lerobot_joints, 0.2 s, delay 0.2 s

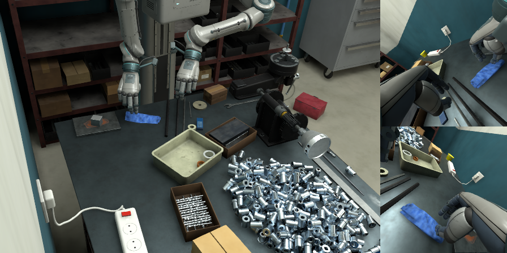R joints 139 29 -25 141 -14 58 -19, 350 -382 52, 6 -2 -100, 80 -59 6, 22, tips 15 30 122, 24 66 123, 6 66 123, -8 32 78, -18 32 71. L joints 75 7 83 98 21 64 -139, 433 -230 109, 7 -11 -99, -66 74 -13, 15, tips 15 -32 122, 24 -63 123, 6 -63 123, -8 -31 78, -18 -32 70. Torso joints 832. Camera 1434 -964 932, -62 49 -62, 58 81 6
{"right_j1.pos": 139.3, "right_j2.pos": 29.5, "right_j3.pos": -24.8, "right_j4.pos": 140.5, "right_j5.pos": -14.2, "right_j6.pos": 57.9, "right_j7.pos": -18.6, "right_grip.pos": 23, "right_thumb_x.pos": 14.9, "right_thumb_y.pos": 29.5, "right_thumb_z.pos": 122.3, "right_index_x.pos": 23.9, "right_index_y.pos": 66.0, "right_index_z.pos": 122.8, "right_middle_x.pos": 6.3, "right_middle_y.pos": 66.2, "right_middle_z.pos": 122.7, "right_ring_x.pos": -8.4, "right_ring_y.pos": 31.5, "right_ring_z.pos": 78.4, "right_little_x.pos": -18.1, "right_little_y.pos": 32.2, "right_little_z.pos": 70.7, "left_j1.pos": 75.3, "left_j2.pos": 7.0, "left_j3.pos": 83.4, "left_j4.pos": 98.0, "left_j5.pos": 21.2, "left_j6.pos": 63.5, "left_j7.pos": -138.6, "left_grip.pos": 16, "left_thumb_x.pos": 14.9, "left_thumb_y.pos": -32.5, "left_thumb_z.pos": 121.8, "left_index_x.pos": 23.9, "left_index_y.pos": -62.7, "left_index_z.pos": 122.8, "left_middle_x.pos": 6.4, "left_middle_y.pos": -62.6, "left_middle_z.pos": 122.7, "left_ring_x.pos": -8.4, "left_ring_y.pos": -31.5, "left_ring_z.pos": 78.2, "left_little_x.pos": -18.3, "left_little_y.pos": -32.2, "left_little_z.pos": 70.0, "t1.pos": 832.5}

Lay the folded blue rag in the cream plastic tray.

{"right_j1.pos": 137.7, "right_j2.pos": 26.3, "right_j3.pos": -18.7, "right_j4.pos": 139.6, "right_j5.pos": -1.8, "right_j6.pos": 54.2, "right_j7.pos": -19.6, "right_grip.pos": 23, "right_thumb_x.pos": 15.0, "right_thumb_y.pos": 29.4, "right_thumb_z.pos": 122.3, "right_index_x.pos": 23.9, "right_index_y.pos": 66.1, "right_index_z.pos": 122.8, "right_middle_x.pos": 6.3, "right_middle_y.pos": 65.6, "right_middle_z.pos": 122.7, "right_ring_x.pos": -8.6, "right_ring_y.pos": 30.8, "right_ring_z.pos": 77.6, "right_little_x.pos": -18.4, "right_little_y.pos": 32.6, "right_little_z.pos": 70.5, "left_j1.pos": 81.1, "left_j2.pos": 18.2, "left_j3.pos": 83.6, "left_j4.pos": 113.2, "left_j5.pos": 16.3, "left_j6.pos": 76.0, "left_j7.pos": -131.8, "left_grip.pos": 16, "left_thumb_x.pos": 14.8, "left_thumb_y.pos": -32.8, "left_thumb_z.pos": 121.7, "left_index_x.pos": 23.9, "left_index_y.pos": -62.7, "left_index_z.pos": 122.8, "left_middle_x.pos": 6.4, "left_middle_y.pos": -62.1, "left_middle_z.pos": 123.0, "left_ring_x.pos": -8.5, "left_ring_y.pos": -30.8, "left_ring_z.pos": 77.7, "left_little_x.pos": -18.0, "left_little_y.pos": -32.3, "left_little_z.pos": 70.3, "t1.pos": 831.7}
